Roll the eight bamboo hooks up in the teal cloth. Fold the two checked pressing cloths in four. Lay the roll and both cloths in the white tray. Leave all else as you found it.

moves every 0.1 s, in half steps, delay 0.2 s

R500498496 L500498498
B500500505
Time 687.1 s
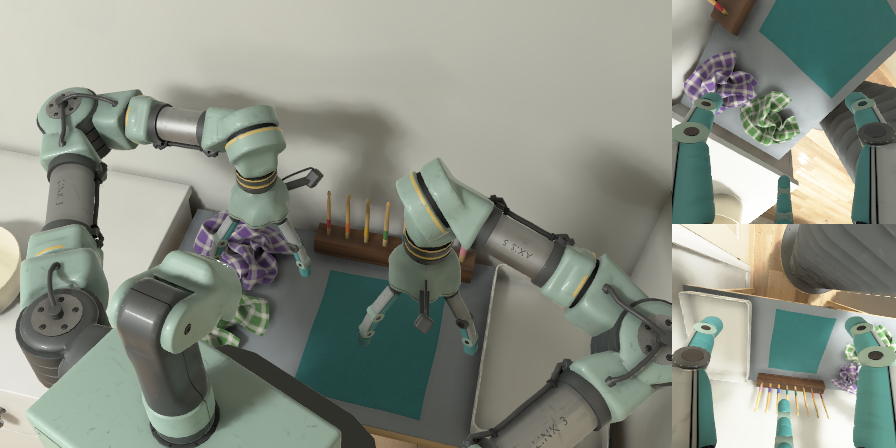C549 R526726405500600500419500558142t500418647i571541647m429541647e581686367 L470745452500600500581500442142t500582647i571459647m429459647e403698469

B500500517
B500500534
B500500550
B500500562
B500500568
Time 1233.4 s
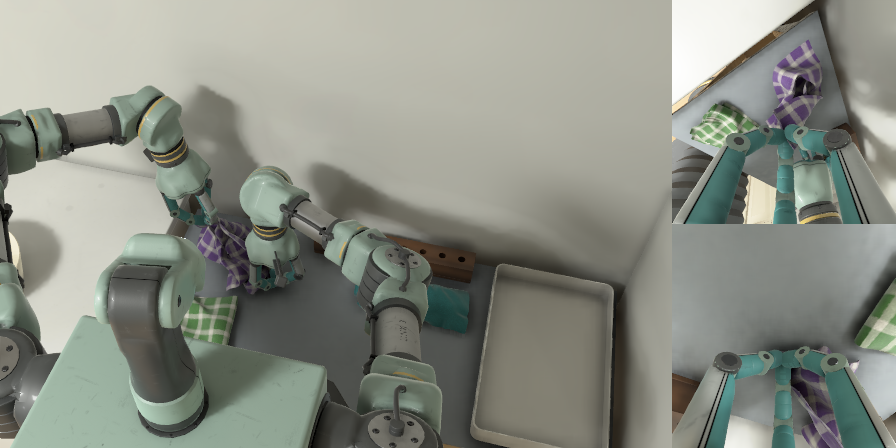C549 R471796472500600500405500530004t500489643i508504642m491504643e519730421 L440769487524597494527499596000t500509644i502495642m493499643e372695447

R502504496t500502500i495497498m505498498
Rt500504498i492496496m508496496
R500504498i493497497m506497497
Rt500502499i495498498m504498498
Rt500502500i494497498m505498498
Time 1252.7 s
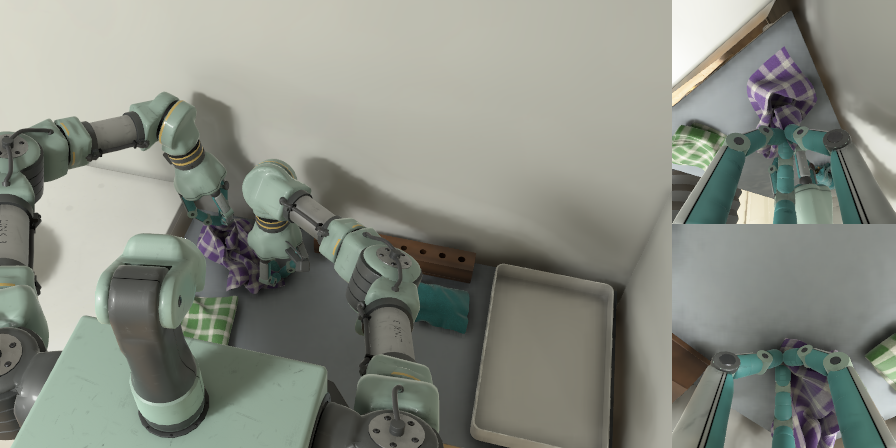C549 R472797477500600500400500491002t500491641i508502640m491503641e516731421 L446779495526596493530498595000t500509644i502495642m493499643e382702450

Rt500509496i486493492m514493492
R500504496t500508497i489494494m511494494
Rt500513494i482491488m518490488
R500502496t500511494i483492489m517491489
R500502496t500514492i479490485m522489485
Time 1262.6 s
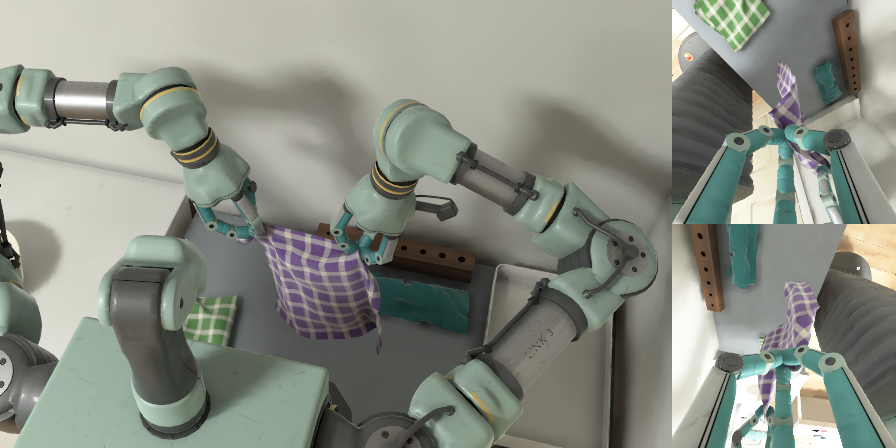C549 R507721430476597505449492415000t500491642i507500642m492503642e579689397 L467721440536593491530498595000t500509644i502495642m493499643e376671445

hold
hold
hold
hold
hold
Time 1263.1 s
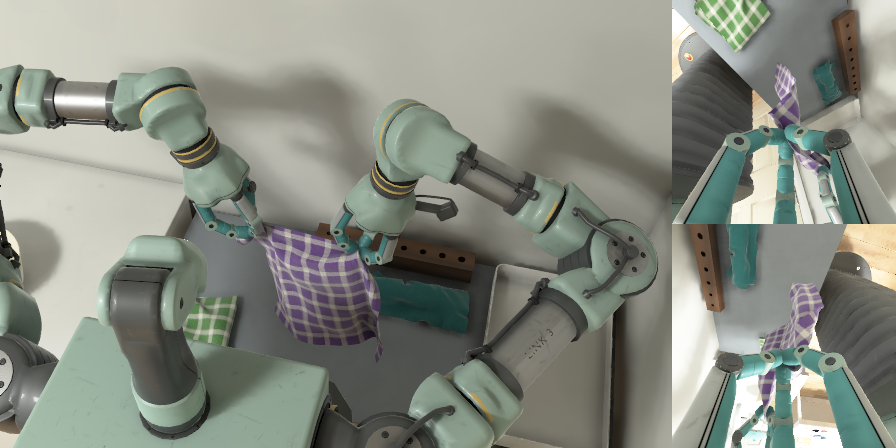C549 R507721430476597505449492414000t500491642i507500642m492503642e579689397 L467721440536593491530498595000t500509644i502495642m493499643e376671445

hold
hold
hold
hold
hold
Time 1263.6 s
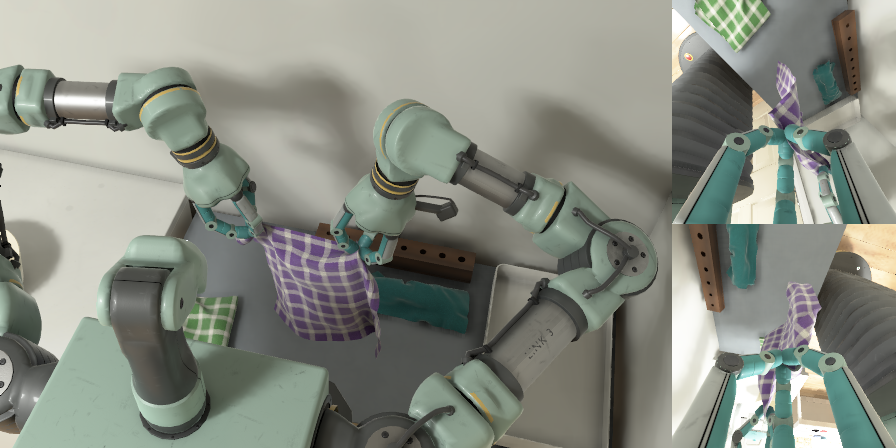C549 R507721430476597505449492414000t500491642i507500642m492503642e579689398 L467721440536593491530498595000t500509644i502495642m493499643e376671445

hold
hold
hold
hold
hold
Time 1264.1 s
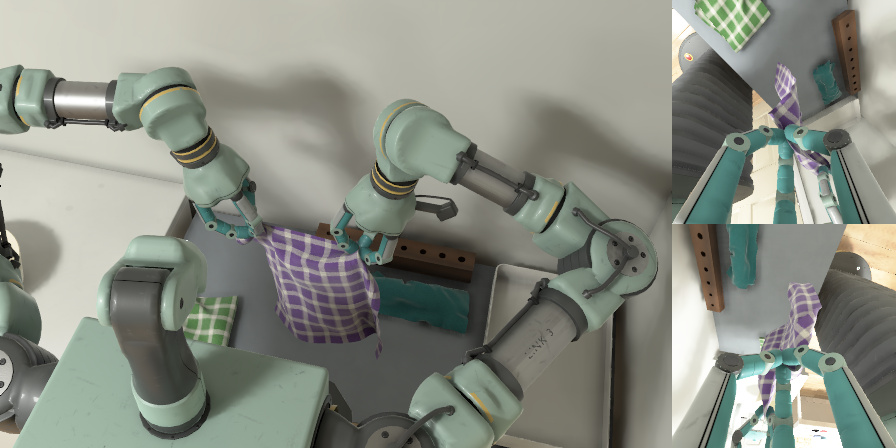C549 R507721430476597505449492414000t500491642i507500642m492503642e579689398 L467721440536593491530498595000t500509644i502495642m493499643e376671445

R498500490502492500500 L496500490
R497502482504484498500 L495502482
R497504476506478498500 L493504476
R497504474506476498500 L493504474
R497504472506476498500e502520500 L493504474500500502500
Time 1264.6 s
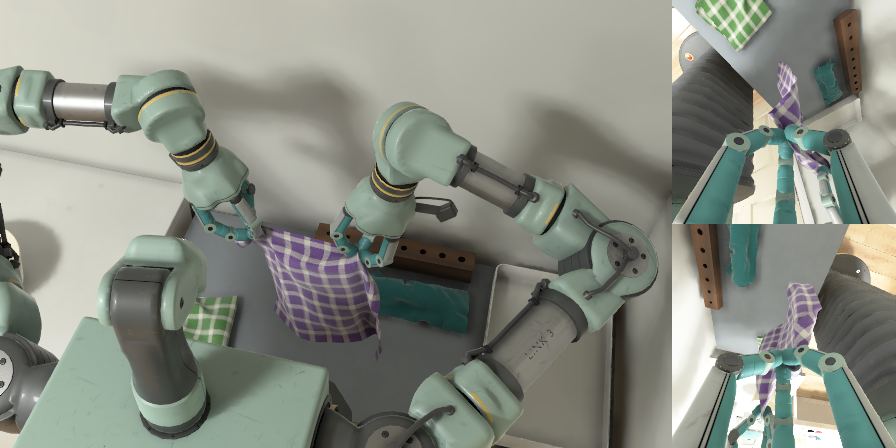C549 R507721428476597505455494411000t500492642i507500642m492503642e579689397 L466722438536593491530498595000t500509644i502495642m493499643e375671444

R497504472506476498500 L493506474
R497506472506476498500 L493506474
R497506474506476498500 L493506474
R497506474506476498500 L493504474500500502500
R497504474506476498500 L493504474
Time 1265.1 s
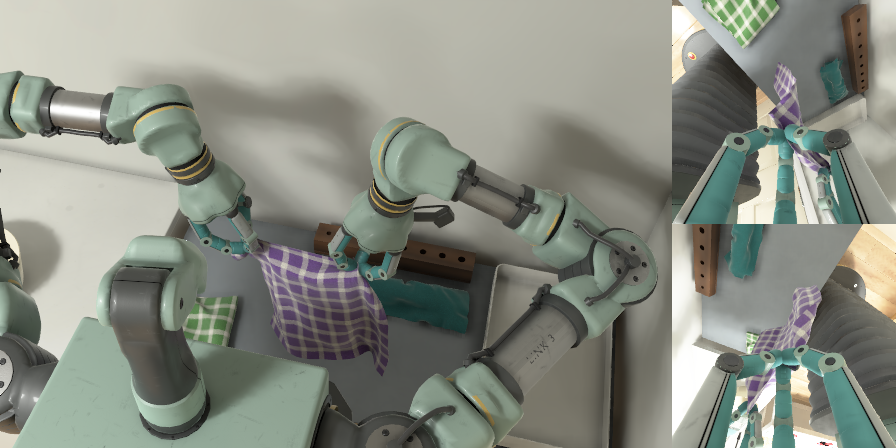C549 R506723423476597505470498404000t500492642i507500642m492504642e580692397 L465723433535593491530498595000t500509644i502495642m493499643e375671444

R497506472506474500500 L493504474
R497504472506474500500 L493504474502500502500
R497506472506474498500 L491506474
R497504474506476498500 L491504474
R497506472506476498500 L491506474
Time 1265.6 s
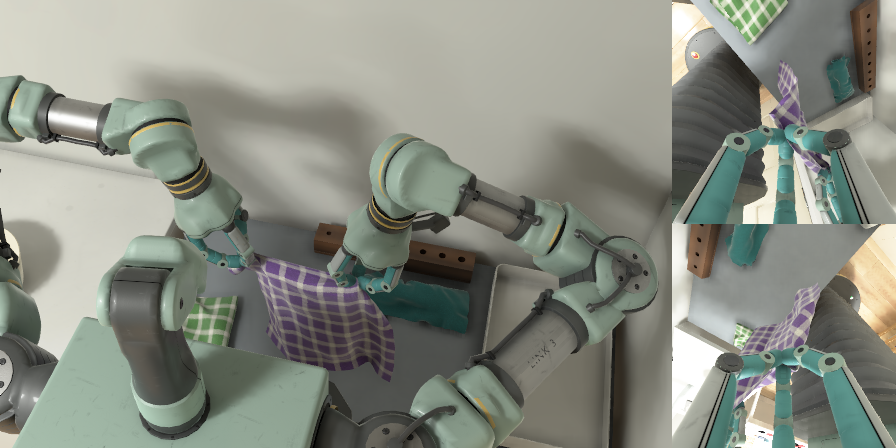C549 R506724418476597506490503401000t500492642i506500642m492503643e581695396 L464725428533594492530498595000t500509644i502495642m493499643e375671444

R497504474504478498500m525487481 L493504476
R499504480504484498500 L495502482
L496500490
hold
R500498496500498500500 L496498498500500502500
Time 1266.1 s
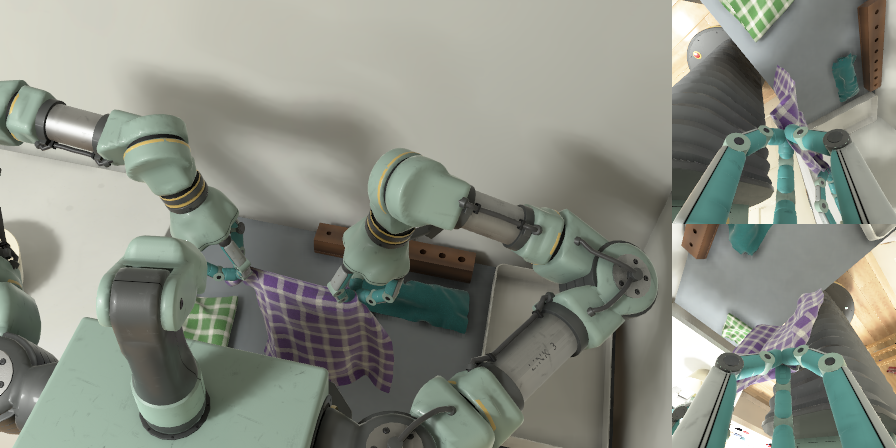C549 R505726414476597506501506400000t500491642i507500642m492503643e581696396 L463726424533594492530498595000t500509644i502495642m492499643e375671444

hold
hold
hold
hold
hold
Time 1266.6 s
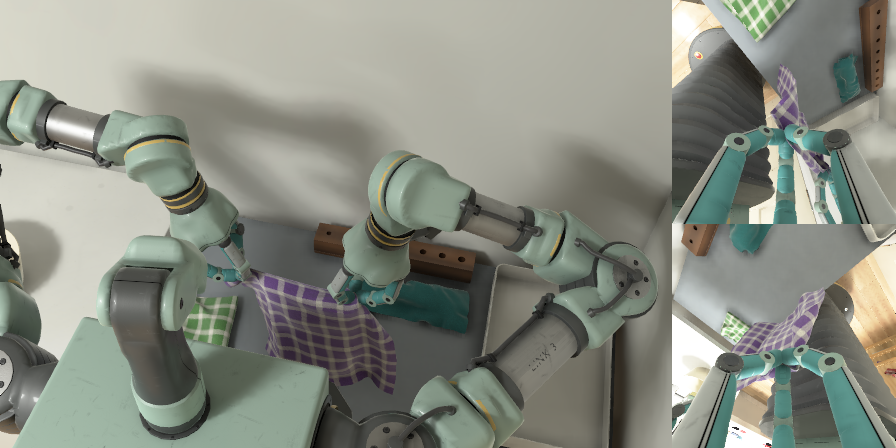C549 R505726414476597506502506400000t500491642i507500642m492503643e581697396 L463726424533594492530498595000t500509644i502496642m492499643e375671445

hold
hold
hold
hold
hold
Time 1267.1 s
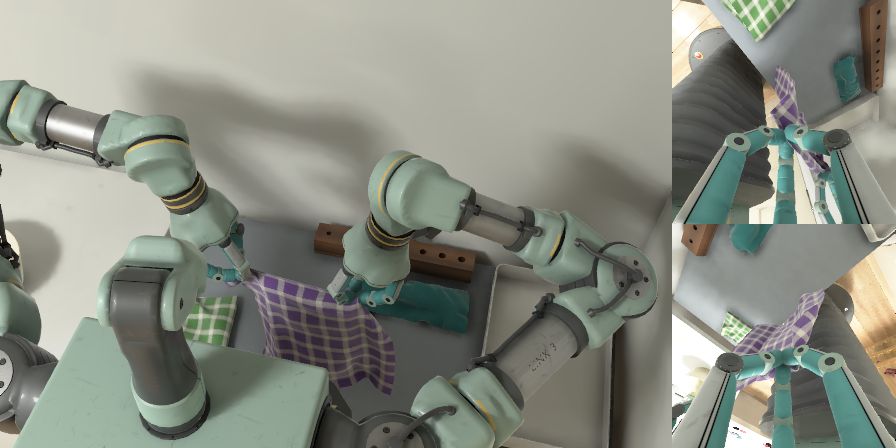C549 R505726414476597506502506400000t500491642i507500642m492503643e581697396 L463726424533594492530498595000t500509644i502496642m492499643e375671445

hold
hold
hold
hold
hold
hold
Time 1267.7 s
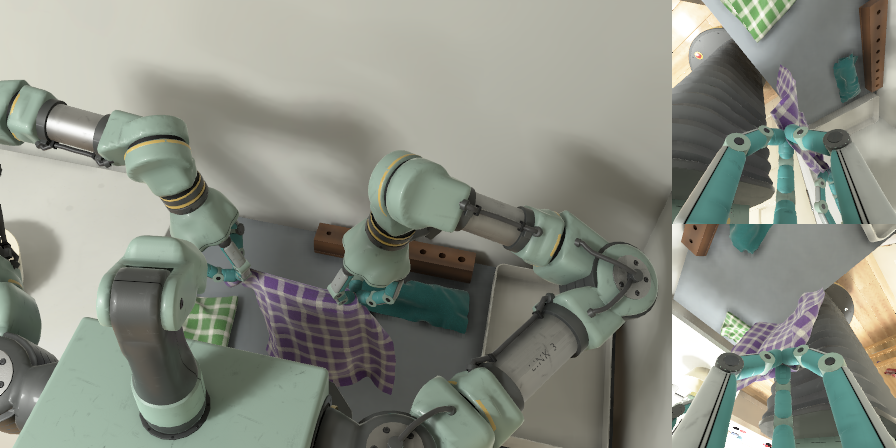C549 R505726414476597506502506400000t500491642i507500642m492503643e581697396 L463726424533594492530498595000t500509644i502496642m492499643e375671445

hold
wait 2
R500502492 L498504492
R499508486 L501510486
R499514484 L501516482
R499518484 L503518482
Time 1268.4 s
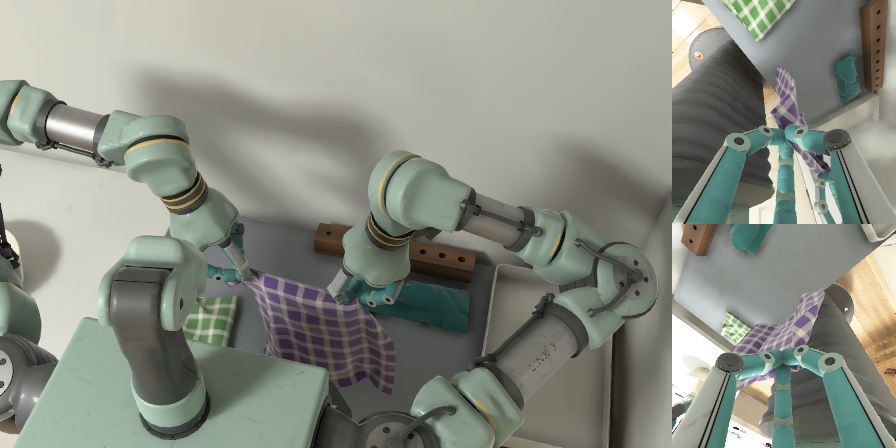C549 R505726413476597506502506400000t500491642i507500642m492503643e581697396 L463726424533594492530498595000t500509644i502496642m492499643e376671445

R499518486 L503518486e508506504
R499520488 L503520488
R498520492500500498500 L500520492
R500522494 L500522494
R500522498 L500524496
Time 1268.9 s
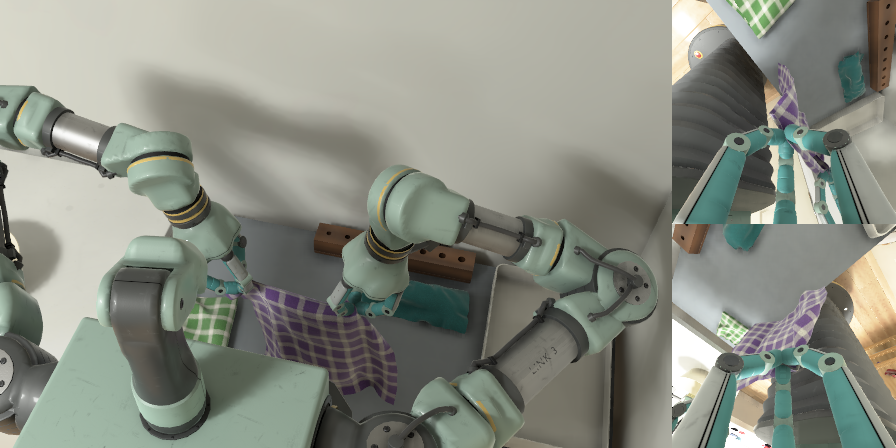C549 R505730411476597506502506400000t500491642i507500642m492503643e582700395 L464731421533594492530498595000t500509644i502495642m492499643e378673446

R500524500e496532500 L500526500
R500526504 L500526504
R502528508 L502528510500500502500
R503528514 L501528514
R503530516500500498500 L503530516
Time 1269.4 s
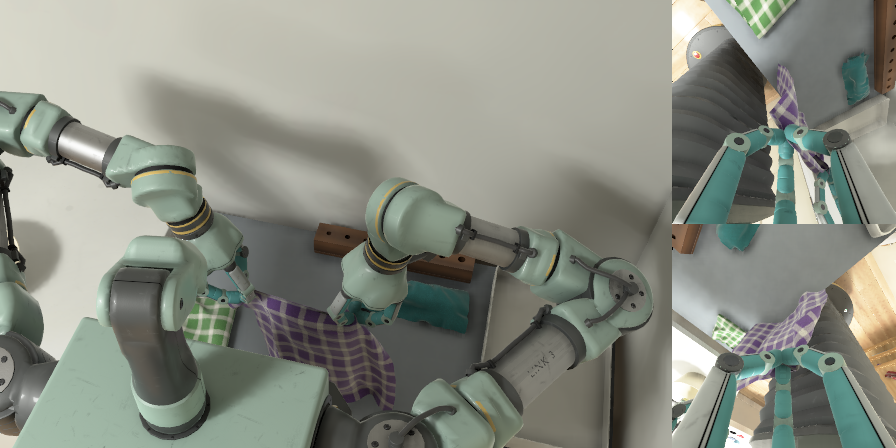C549 R505735411477597505502506400000t500492642i507500642m492503643e581706395 L464736421532594492530498595000t500509644i502495642m493499643e378676447

R505530518 L503530518
R505530520 L505530520
R505530520 L505530522502500500500
R505530522 L505530522
R505528522 L505528522
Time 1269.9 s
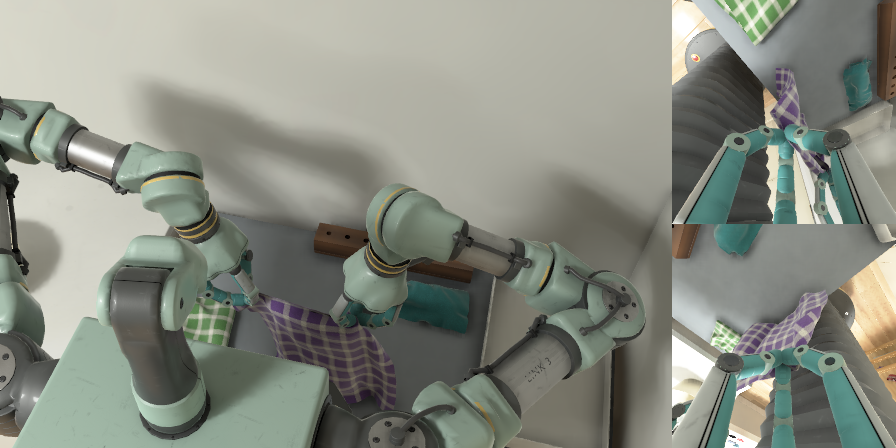C549 R506743416477597505502506400000t500492642i507500642m492503643e581712394 L465743426532595492530498595000t500509644i502495642m492499643e379681448

R505528524 L505526524
R505526526500500498500 L505526526
R507526530 L505526530
R509526532e486534501 L507526532
R508526534 L506526534
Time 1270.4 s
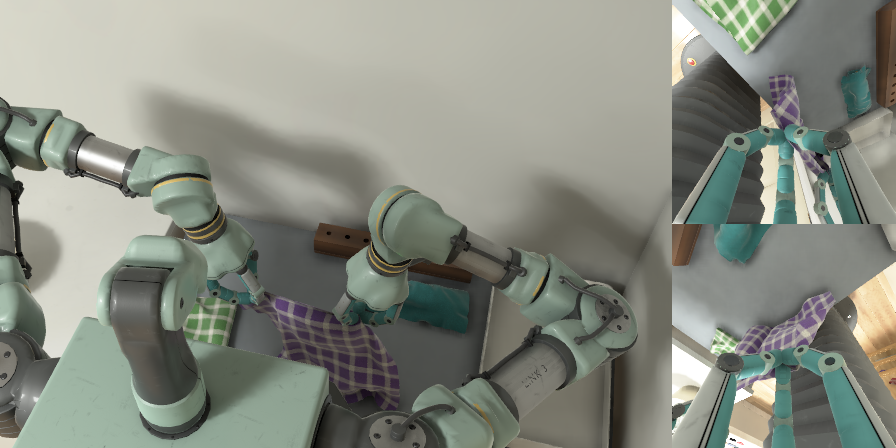C549 R507748421478597505502506400000t500492642i507500642m492503643e580718393 L466749431531595492530498595000t500509644i502495642m493499643e379685449

R508526536 L508526536
R508526536 L508526536
R508524536 L508524538
R508524536 L508522536502500502500
R508520536 L506520536
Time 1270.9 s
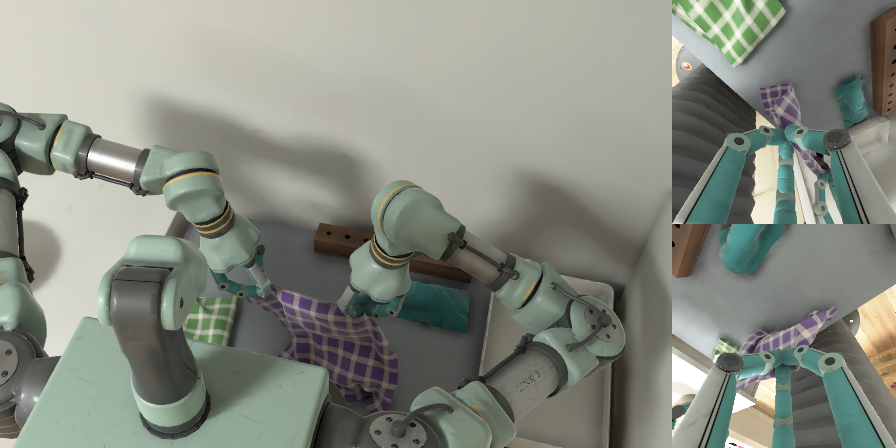C549 R509755429478597505502505400000t500492642i507500642m492503643e577725393 L468755439531595492530498595000t500509644i502495642m493499643e380689450

R508520534500500498500 L506520534
R508518534 L506520534e512508505
R509518532 L509518532
R509516532 L509516532
R509518530e482526507 L507516532
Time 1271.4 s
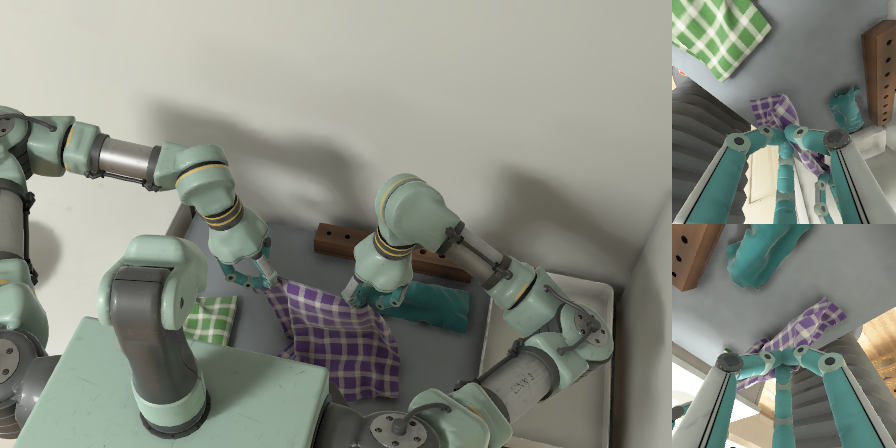C549 R511759437478598505503505400000t500492642i507500642m492503643e575728394 L470760447530595492530498595000t500509644i502495642m493499643e383691451

R507516530 L507516530
R507516530 L507516530
R507514530 L507514530
R507514530500500498500 L507514530
R507512528 L507512530500500502500
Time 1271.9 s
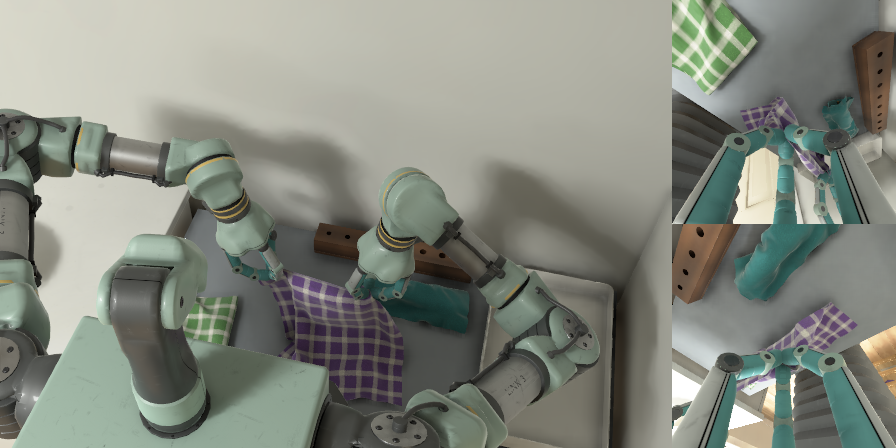C549 R513763444479598505502505400000t500492642i507500642m492503643e571732395 L472764454530595492530498595000t500509644i502495642m493499643e385693451

R507512530 L507512530
R509510530 L507510530
R507510528 L505510528
R505506518 L503506520
hold
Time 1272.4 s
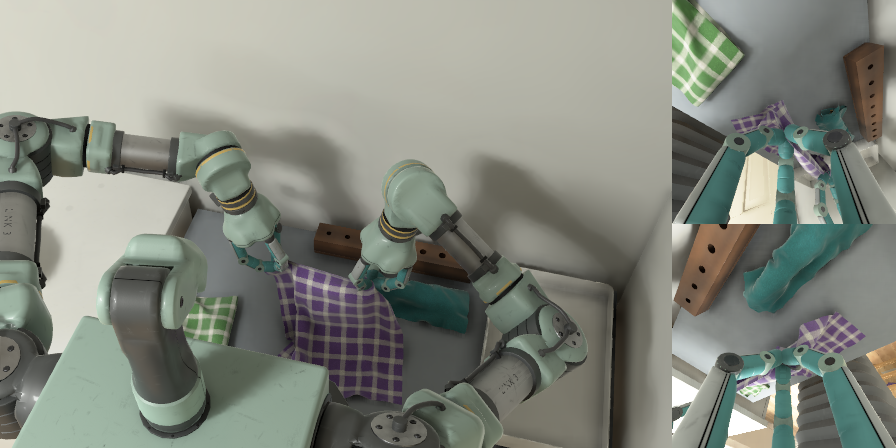C549 R514766450479598504503505400000t500492642i507500642m492503643e568734398 L473767460530595492530499595000t500509644i502495642m493499643e388695452

hold
R500496498
hold
hold
R502494506 L500494504500494500500
R501492512 L501490512498488500500
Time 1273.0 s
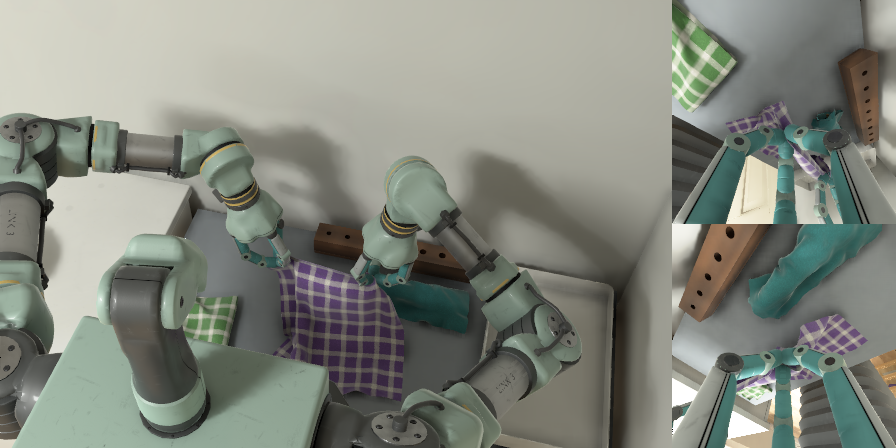C549 R515767452479598504502505400000t500492642i507500642m492503643e568734398 L473767462530595492530498595000t500509644i502495642m492499643e389696452

R503488518 L503488518496482502500
R503488520 L505488520494480502500
R503488520 L505490518494480502500
R505490518 L505490518494482502500
R505490516 L503490518494482502500
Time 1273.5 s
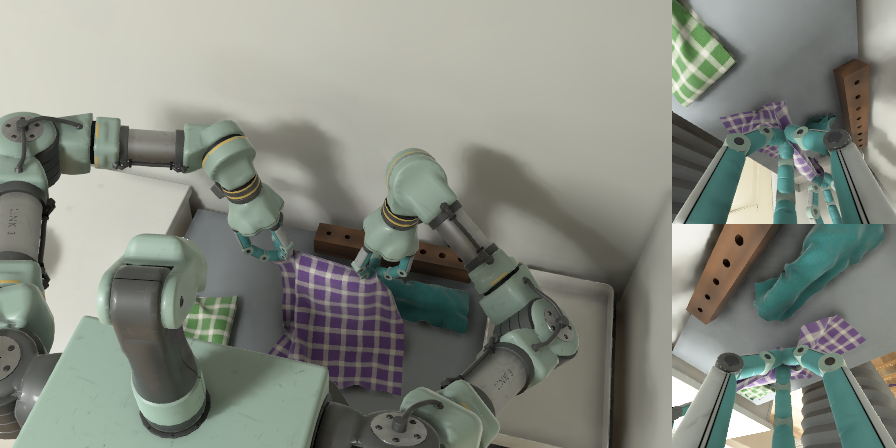C549 R515765456479598504503505400000t500492642i507500642m492503643e566733400 L474766466530595493518502598000t500509644i502495642m492499643e390695452

R505492516 L503490516494482502500
R503492516 L503492516494480502500
R503492516 L503492516496480500500
R503492516 L503494516496480500500
R503492514e483504511 L501494516496482502500
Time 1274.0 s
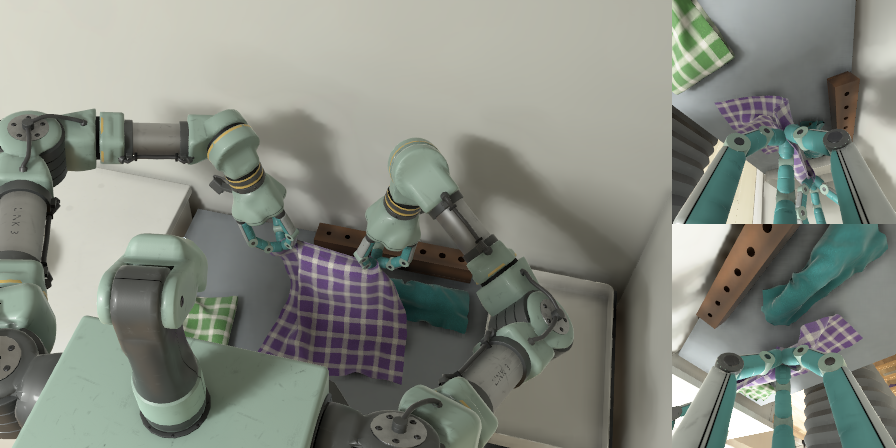C549 R516764459479598504503505400000t500492642i507500642m492503643e565732402 L475765469529595492506506600000t500509644i502496642m492499643e392695453

R503492514 L501494514494482502500
R503494512 L501492514494482502500
R505494514 L503492514494480502500
R503494512 L503494514494480502500
R505494512 L501496512494480502500
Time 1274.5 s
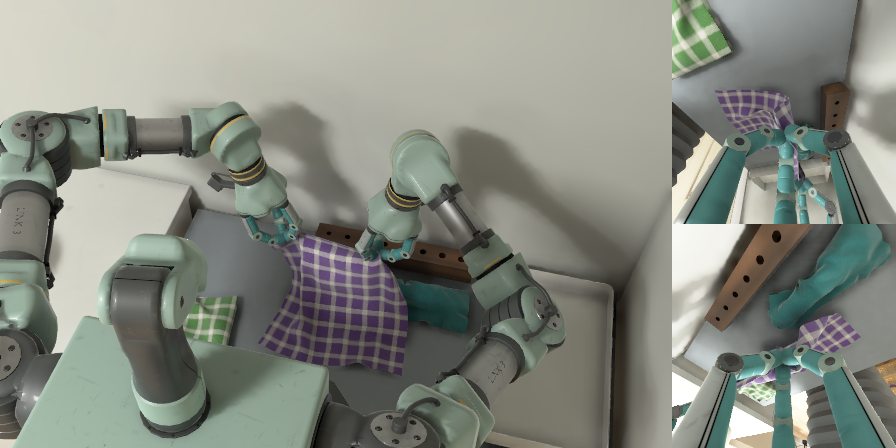C549 R517763463479598504502505400000t500491642i507500642m492503643e563731404 L476764473530595493493510599000t500509644i501496642m492499643e393695453

R504496510 L502496510496482502500
R504496506 L500496506
L500496504498492500500
hold
hold
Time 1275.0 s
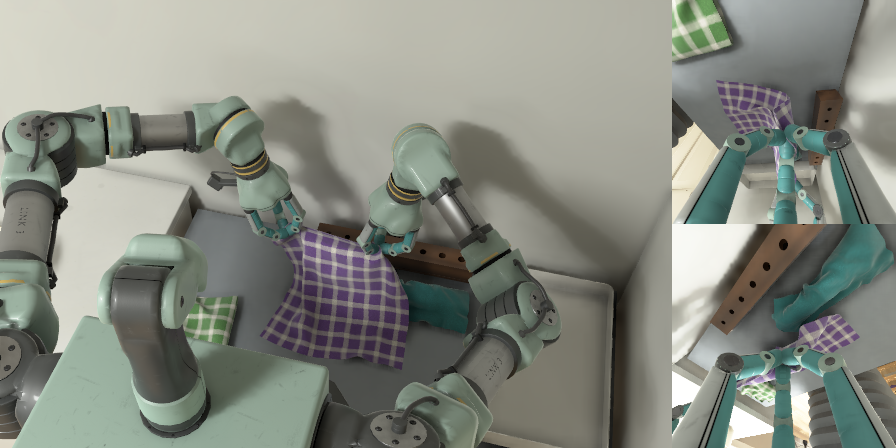C549 R517763465479598504502505400000t500491642i507500642m492503643e561731405 L477764475530595493482513598000t500509644i501496642m492499643e395695453

hold
R500498498
L496498496
R500506492502502498500 L496504492504502500500
R499512488504504498500 L497512488508504500500
R499518482506504496500 L497518484510506502500
R497520480506504496500 L497522482510506502500
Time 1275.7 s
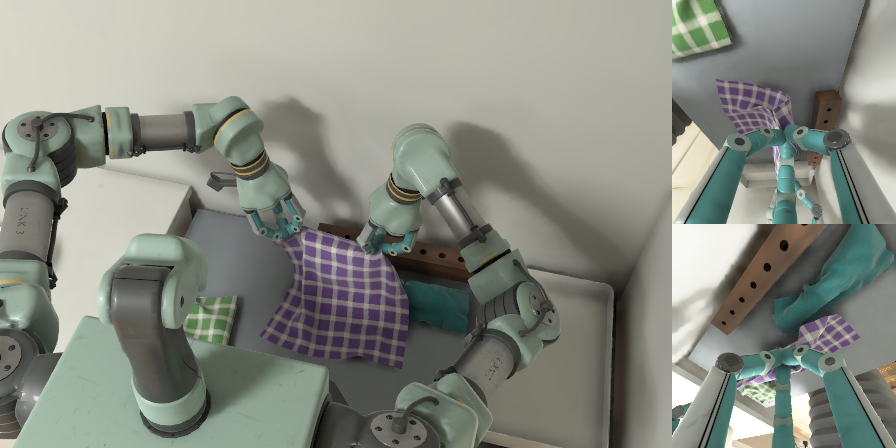C549 R517764465480598506501506400000t500491642i507500642m492503643e561732404 L477765475530595494483511598000t500509644i501496642m492499643e394696453

R497522478506504496500 L495522478510506502500
R497524476506506496500 L495524478510506502500e498504500
R497524476506506496500 L493524476510506502500
R495524474506506496500 L493524474510506502500
R493524472 L491524472510506502500
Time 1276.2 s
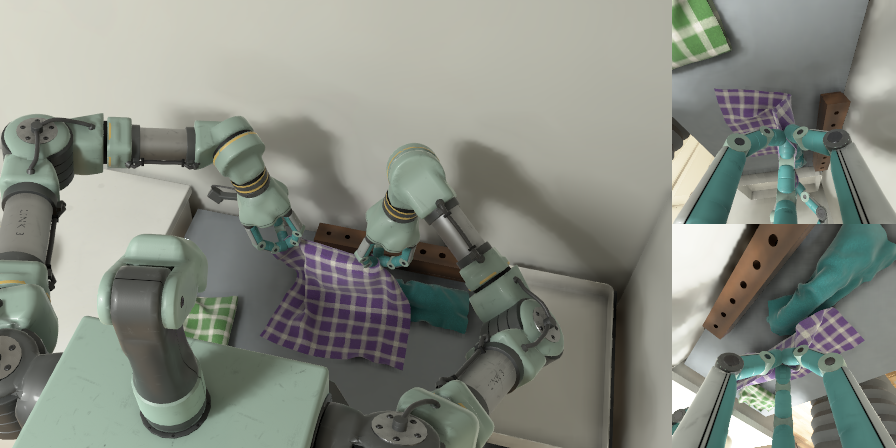C549 R517769461482598510498510401000t500492642i507500642m492503643e563737400 L476770471528596499487505599000t500509644i501496642m492499643e394697453

R493524470506504496500 L491524470510506500500
R493524468506504496500 L491524468510506500500
R492526466506506496500 L492526466510504500500
R492526464 L490526463510504502500
R492526462504504496500 L490526461510506502500
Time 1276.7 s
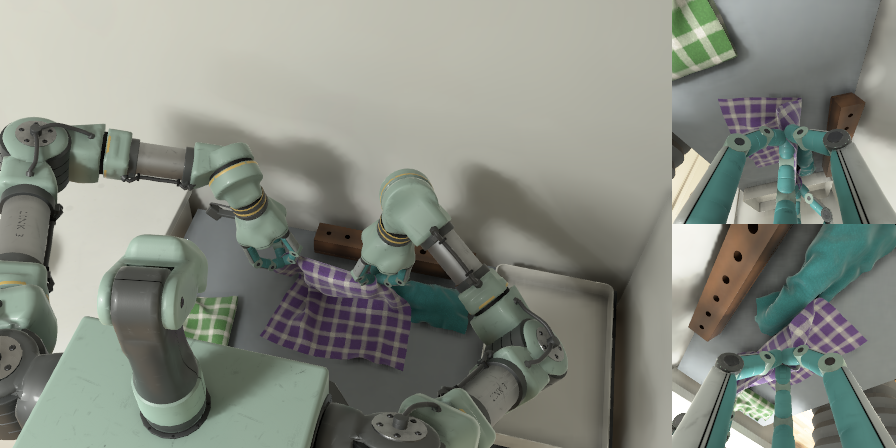C549 R515774456485598515495515401000t500492642i507500642m492503643e565742395 L475775466527596504490498600000t500509644i501496642m492499643e392699453

R492524462506504496500t500516490e499532472 L490524461510506502500
R492524464506504496500 L490524461510506502500
R492522464506504498500 L490522463510506502500
R492520466506506496500 L490522465510506502500
R491518468506506496500 L491520468508506502500
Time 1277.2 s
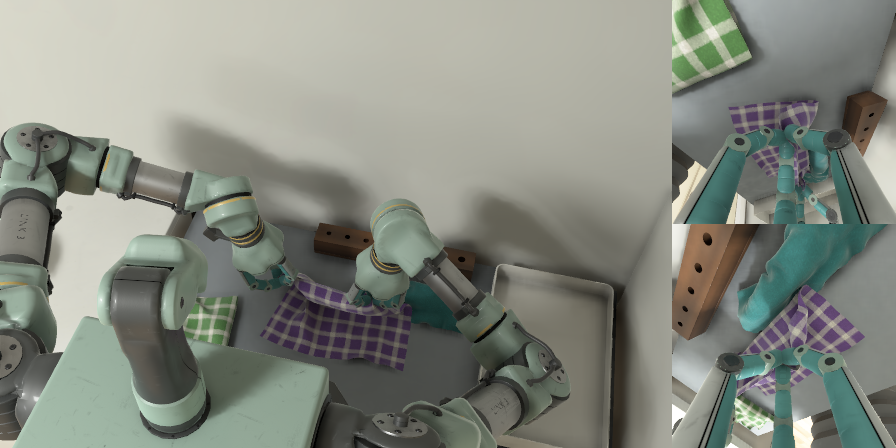C549 R514780448487597520492519402000t500492642i507500642m492503643e565748389 L473781458526596511495490599000t500509644i501495642m492499643e391701452

R491518468506506496500 L491520468508504502500
R493518470 L491518470510504500500
R493518470506504498500 L493516470510506500500
R493516470506504496500 L493516470510506500500
R493514472506504496500 L493514472508506502500
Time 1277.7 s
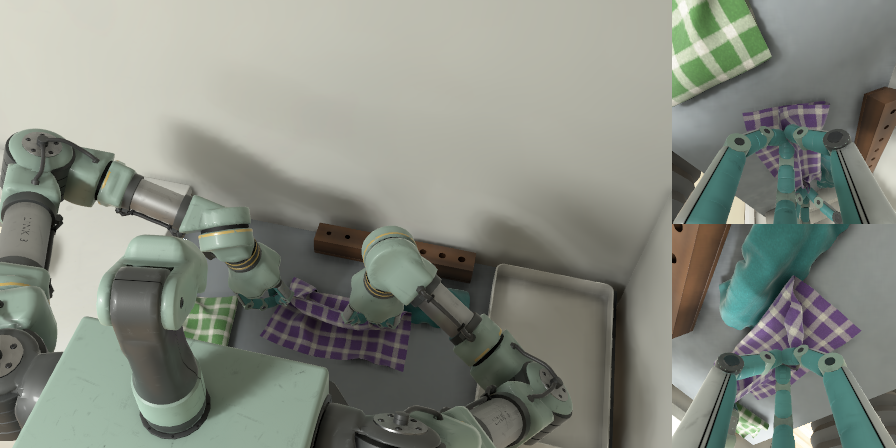C549 R512785442490597524489523403000t500492642i507500642m492503643e566753384 L472785452525595516499484599000t500509644i501495642m492499643e392704452

R495508480 L495510478e512504501
L497502488504502500500
R498500494
L498498498
hold
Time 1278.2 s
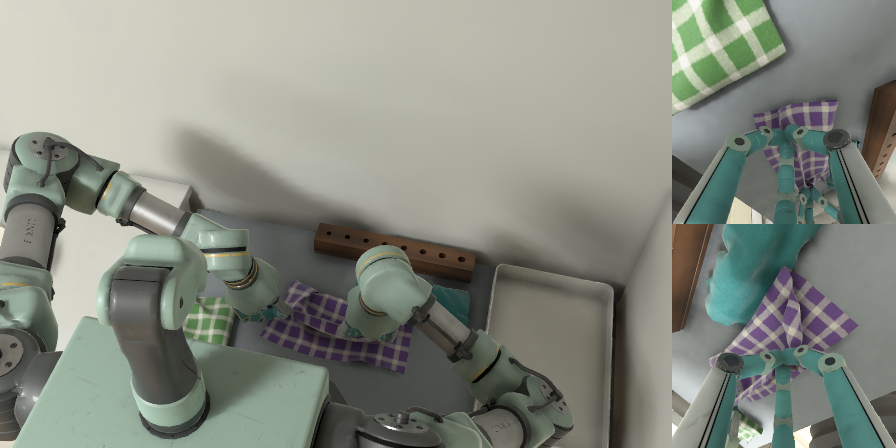C549 R512787439492596526488525404000t500492642i507500642m492503643e566755381 L471787449525595519501480598000t500509644i501495642m492499643e393704452

hold
R502486506 L500486506498498500500
R503476514498500500500 L501476514
R503466522498498502500e499480528 L503466520496496500500
R503462522496498502500e499478530 L503462520494496498500
R503460518e501476530 L503460520
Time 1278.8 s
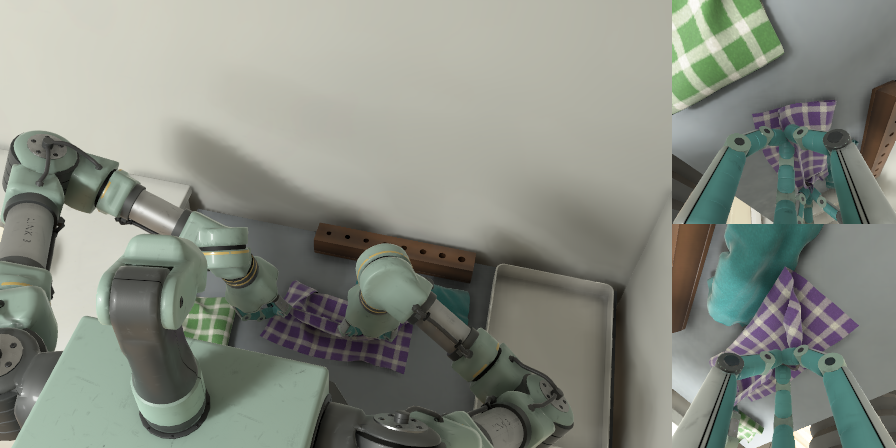C549 R512785441492596526488525404000t500492642i507500642m492503643e566752383 L471785451525595518500481598000t500509644i501495642m492499643e392703453

R501458514498498502500 L501458516494498498500
R502456510498496502500 L500458510494498500500
R502454506 L500454506494496498500
R502454502496496502500 L500454502
R500452498 L500452500496496498500
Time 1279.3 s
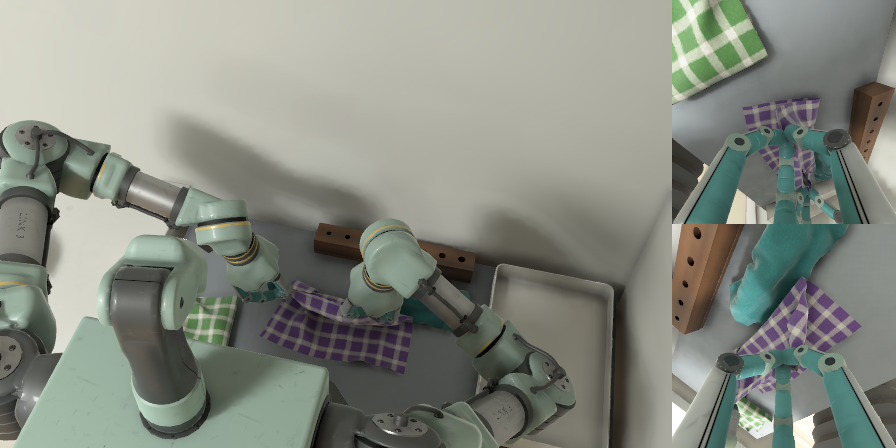C549 R512776445489597524490523403000t500492642i507500642m492503643e568746389 L472777454526596514498486599000t500509644i501495642m492499643e390698452

R500450496496498502500 L498450496496498500500
R498448494496498502500 L498448494494498500500e496464498
R498446492 L496446492494498500500
R498444492498498502500 L498444492494496498500
R498442490498496504500 L496444490494496498500
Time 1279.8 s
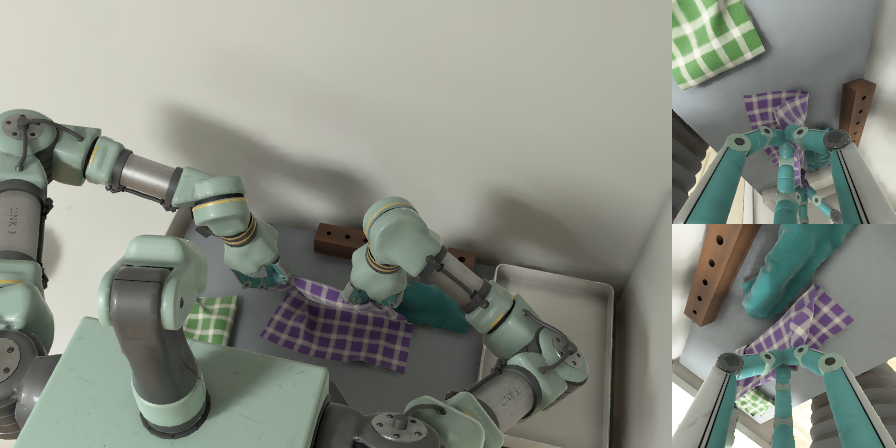C549 R512766444488597521491520402000t500492642i507500642m492503643e571737393 L472767454526596511496489599000t500509644i501495642m492499643e389691452

R498444490 L496444490494496498500
R499444488496496502500e507458516 L496444490
R497444488496498502500 L497444488494498498500
R497444486496498502500 L497444486494498500500
R497444484496498502500 L495446484494496498500
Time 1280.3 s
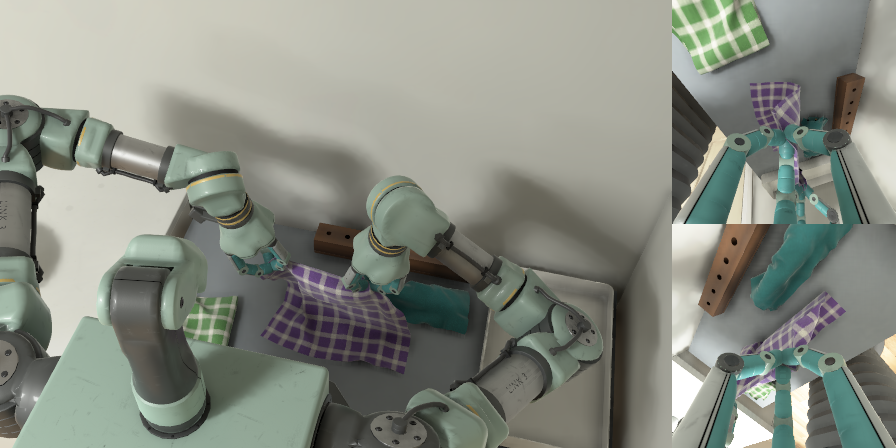C549 R512756443486597519493518402000t500492642i507500642m492503643e573727396 L471757452527596509494493600000t500509644i501496642m492499643e387685451

R497446482496496502500 L495444482
R495444478 L493444480496496498500
R495444476498498502500 L493444476494498500500
R495444474498498502500 L493444476494496500500
R495446472496498502500 L493448472494498500500
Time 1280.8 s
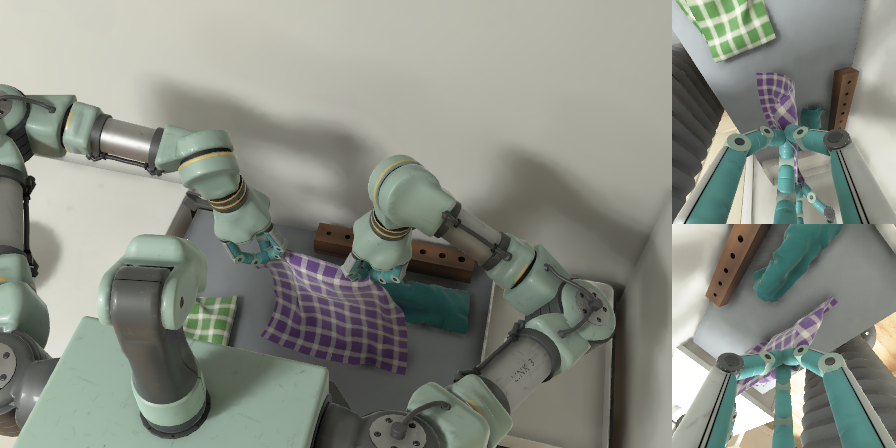C549 R511744439484597517495516401000t500492642i507500642m492503643e576716398 L471745449528596506491497600000t500509644i501496642m492499643e384679449

R493448472496496502500 L493450472494496498500
R493452470496496502500 L491454470494498498500
R493458470 L491456470494496498500
R493462470496498502500 L491460470
R491464468496498504500e502476500 L491464470494496500500
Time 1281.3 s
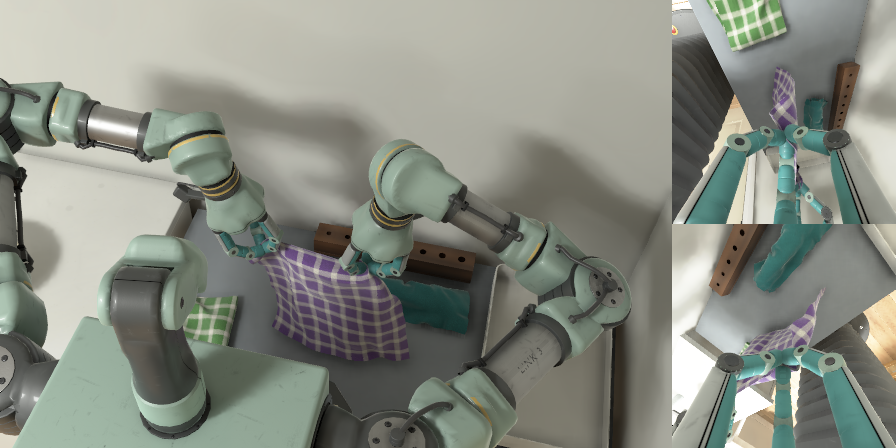C549 R510734433482597514496514401000t500492642i507500642m492503643e578706399 L469735443529596502489501599000t500509644i501496642m492499643e382674448

R492466466e504478498 L491466468
R492468466496496502500e506482498 L490468465494496498500
R492470464498496502500 L490470463494498498500e490484492
R492474464496496502500 L490474463494498498500
R492478464 L492478466494498498500
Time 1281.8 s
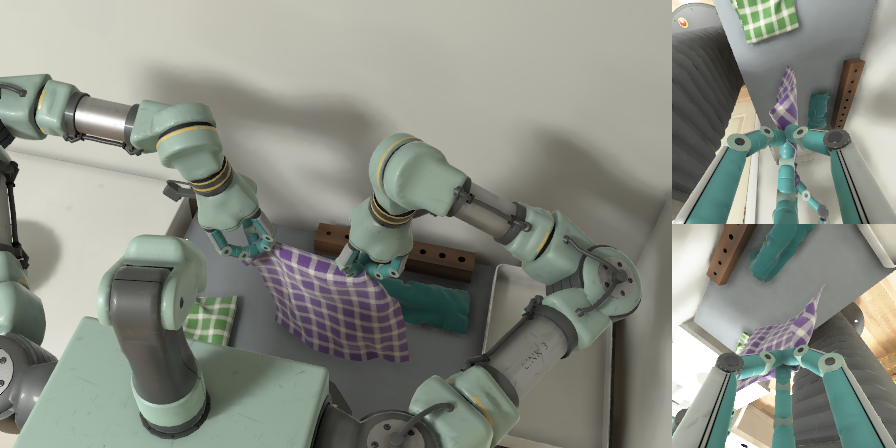C549 R508729428480597512498512401000t500492642i507500642m492503643e579701398 L468729437530595500487504599000t500509644i501496642m492500643e380671446

R494484466496498502500 L492484466494496498500
R494490466498498502500 L492492466
R493494468496498502500 L489496467494496500500
R493498468496496502500 L491498470494496500500
R493500470 L491500470494496498500
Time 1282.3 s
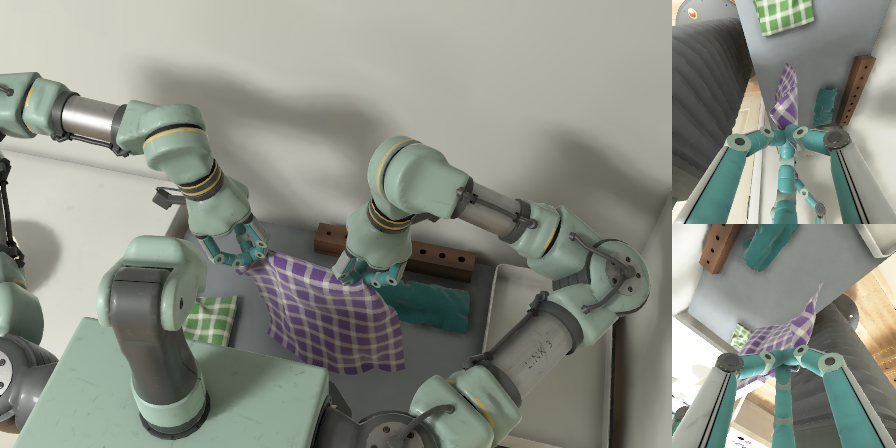C549 R507725420479597509499509400000t500492642i507500642m492503643e580697397 L466726430531595496485509599000t500509644i501496642m492500643e379669445

R493502470498496502500 L491502470494498498500
R493502472498496502500 L491504472494498498500
R493504472496498504500 L491506472494498500500
R493506474496498502500 L493506474496496500500
R495506480 L495506480496498500500
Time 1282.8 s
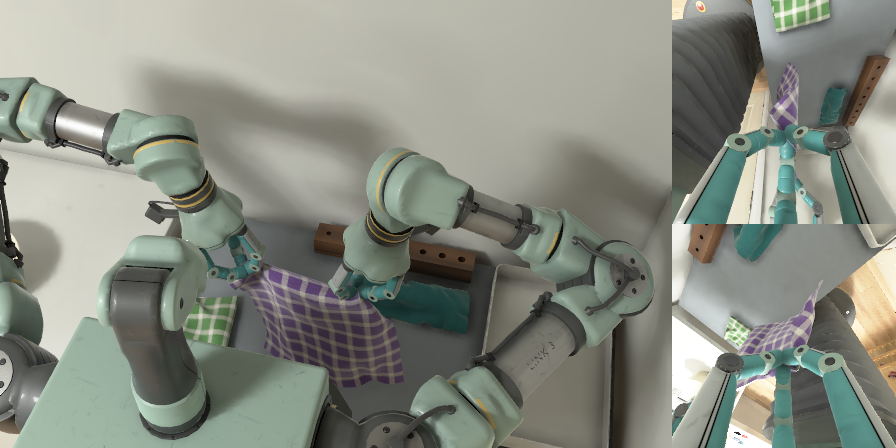C549 R505726415477597507501508400000t500492642i507500642m492503643e581697396 L465727425532594493484512598000t500509644i501496641m492500643e378671445

hold
L498500496
hold
hold
hold
